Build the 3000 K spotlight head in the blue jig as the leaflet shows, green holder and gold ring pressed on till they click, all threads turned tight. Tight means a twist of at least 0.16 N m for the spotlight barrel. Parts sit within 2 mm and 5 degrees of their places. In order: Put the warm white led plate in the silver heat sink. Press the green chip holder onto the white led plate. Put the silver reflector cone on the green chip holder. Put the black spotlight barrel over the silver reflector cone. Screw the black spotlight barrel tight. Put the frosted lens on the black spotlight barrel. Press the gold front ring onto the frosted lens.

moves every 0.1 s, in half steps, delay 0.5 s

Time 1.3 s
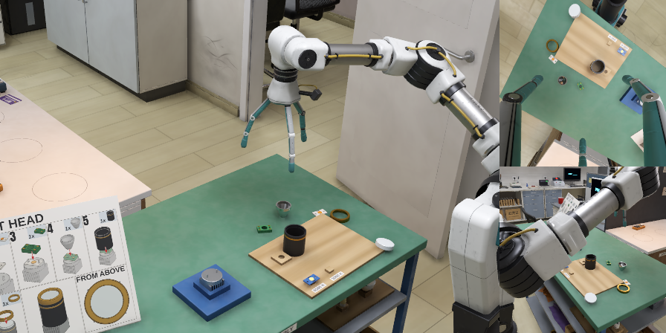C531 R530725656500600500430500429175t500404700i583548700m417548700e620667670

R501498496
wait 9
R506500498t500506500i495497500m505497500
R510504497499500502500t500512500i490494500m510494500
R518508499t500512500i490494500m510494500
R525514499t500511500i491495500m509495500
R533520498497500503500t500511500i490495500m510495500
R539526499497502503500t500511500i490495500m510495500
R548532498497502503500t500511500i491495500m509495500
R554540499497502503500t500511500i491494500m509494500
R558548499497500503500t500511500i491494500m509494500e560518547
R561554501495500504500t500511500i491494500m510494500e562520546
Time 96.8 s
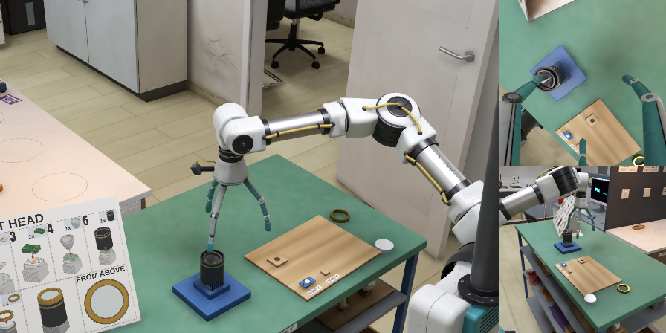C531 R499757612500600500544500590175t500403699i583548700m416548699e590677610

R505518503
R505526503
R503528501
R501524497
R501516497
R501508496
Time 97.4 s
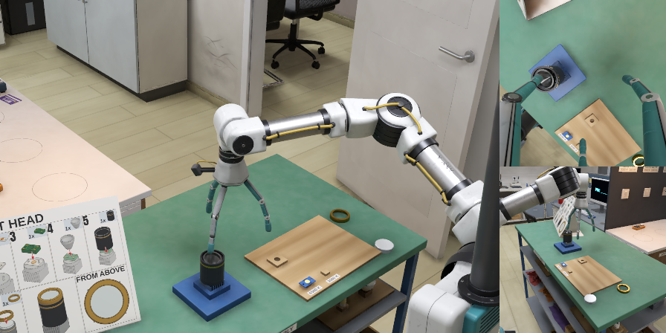C531 R499759612501600500544500590175t500403699i583548700m416548699e591677610

R501504497
hold
hold
hold
R499504496
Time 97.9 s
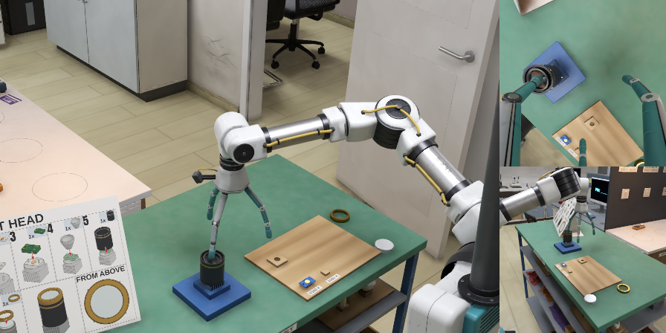C531 R499763613501600500544500590175t500403699i583548700m416548699e591679611

R497512497
R497520497
R497522497
R499520496
R499516496
R501512497
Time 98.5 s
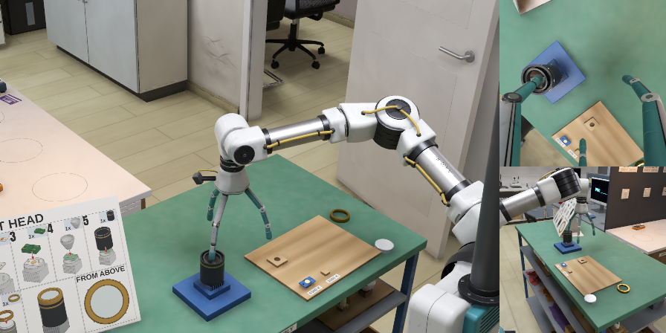C531 R499765613500600500544500590175t500403699i583548700m416548699e591680611

R501508497
R501504496
R503500495
hold
R503498495
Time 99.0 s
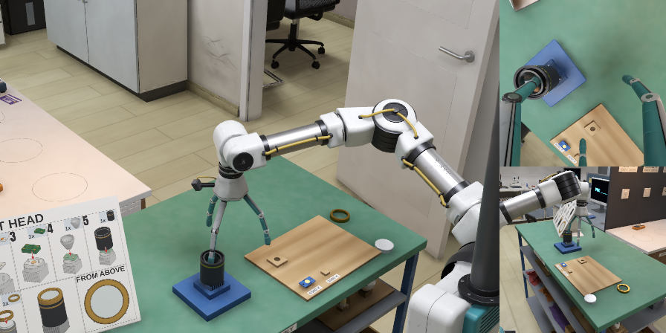C531 R499769613501600500544500590175t500403699i583548700m416548699e590682612

R503498495
R504498492
hold
R504498492
hold
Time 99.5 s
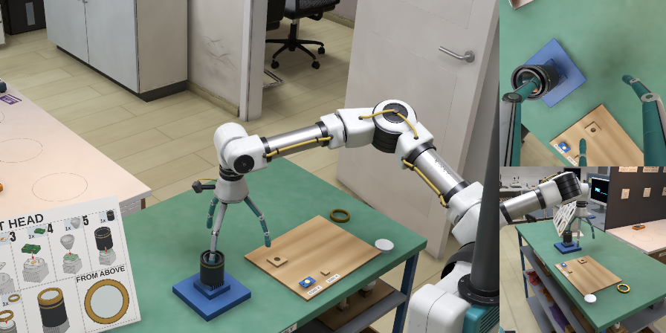C531 R499770613500600500544500590175t500403699i583548700m416548699e590682612

R503496495
R503496495
hold
hold
hold
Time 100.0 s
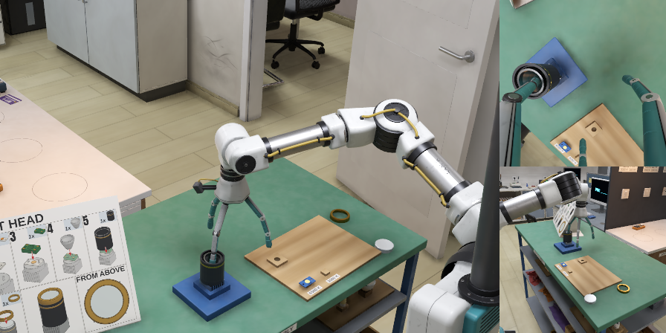C531 R500770612500600500544500590175t500403699i583548700m416548699e591682612

R499494498
R497488499
R497476499e498488492
R497464499
R499452498
R501446496
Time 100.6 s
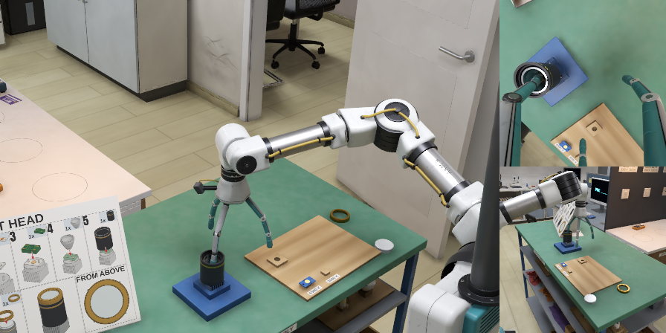C531 R500770612500600500544500590175t500403699i583548700m416548699e591682612

R501448497
R501458497
R501472497
hold
R499492496
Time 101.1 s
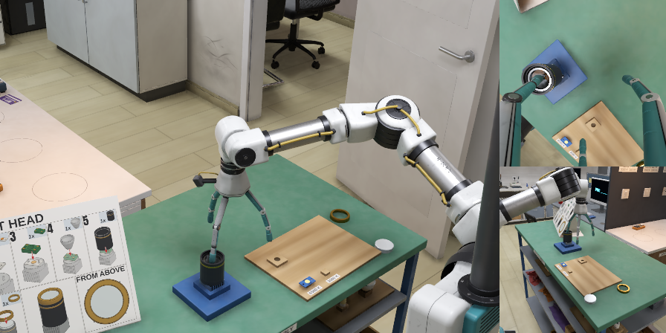C531 R500761612500600500544500590175t500403699i583548700m416548699e591678611

hold
R499496496
hold
hold
R506488498t500506500i495498500m505497500
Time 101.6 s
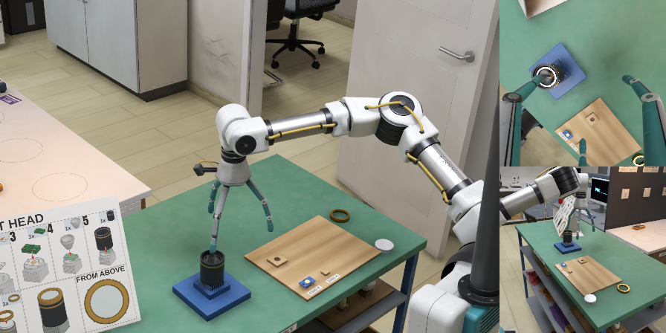C531 R500757612500600500544500590175t500403699i583548700m416548699e592676610

R515480502t500512500i490495500m510494500
R534474508501496502500t500512500i490495500m510494500
R557478514500492500500t500512500i491494500m510494500
R582486523500490500500t500512500i491494500m510494500e575486533
R603496529500488500500t500512500i491494500m510494500
R619504534500486500500t500512500i491495500m510494500
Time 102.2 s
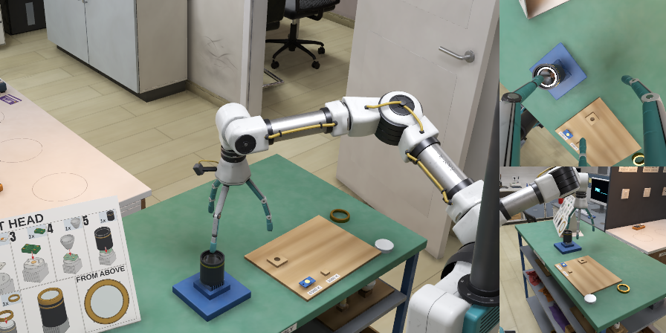C531 R500756612500600500544500590167t500410700i578545700m422545700e592676610

R626510536500486500500t500512500i491495500m510494500
R631514537499484498500t500512500i490495500m510494500e621512538
R631516537499484498500t500512500i490495500m510494500e625518532
R631518537499482498500t500512500i490495500m510494500e625522526
R630520535499484498500t500512500i490494500m510494500e626530522
